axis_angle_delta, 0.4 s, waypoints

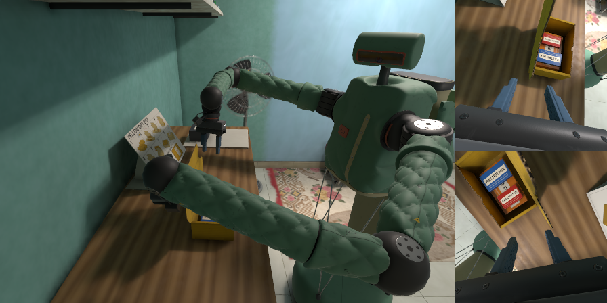R 721 -128 222, 6 12 -99, 77 -63 -3, 50. L 885 186 211, -21 -52 -83, -94 35 2, 50. Base. Camera 939 814 689, -26 -86 -44, -96 29 0

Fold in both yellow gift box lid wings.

right position: 4.4 -1.7 1.0; rotation: 0.05 -0.09 0.99 19.2
left position: 0.0 0.1 0.0; rotation: 0.41 -0.20 0.89 0.3
base: 0.0 0.0 0.0
